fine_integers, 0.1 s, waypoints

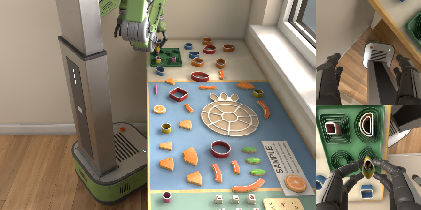R 347 22 61, 0 0 -100, -81 59 0, 18, tips 19 -17 146, 18 17 146, -18 18 146, -18 -18 146. L 239 186 67, 0 0 -100, 11 -99 0, 126, tips 18 74 147, 18 -74 147, -18 -74 147, -18 74 147. Base. Camera -647 -1241 825, 50 63 -60, 79 -61 2
34731,2242,6089,14295,-27968,-45,1806,1884,-1710,14569,1842,1696,14576,-1842,1794,14628,-1842,-1842,14608,23934,18594,6717,31323,1790,-13,12610,1844,7401,14657,1842,-7408,14653,-1842,-7408,14653,-1842,7408,14653,0,0,0

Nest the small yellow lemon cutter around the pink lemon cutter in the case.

34806,1996,3844,14295,-27965,-47,1552,1884,-1587,14630,1842,1539,14627,-1842,1583,14597,-1842,-1615,14619,23994,18581,6702,31336,1792,-16,12610,1844,7400,14657,1842,-7408,14653,-1842,-7408,14653,-1842,7408,14653,-63,39,0
